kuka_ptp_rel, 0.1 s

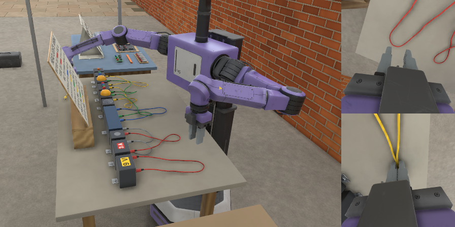R joints 103 64 43 49 -38 -81 -69, 501 -641 812, 0 0 -100, 94 -35 0, 6. L joints 129 94 59 131 -46 -120 80, 364 359 947, 0 0 -100, 3 -100 0, 30. Torso joints 704. Base. Camera 1042 1059 1569, -54 -69 -47, -80 59 5

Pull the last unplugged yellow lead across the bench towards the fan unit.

R: GRIP(0.0)
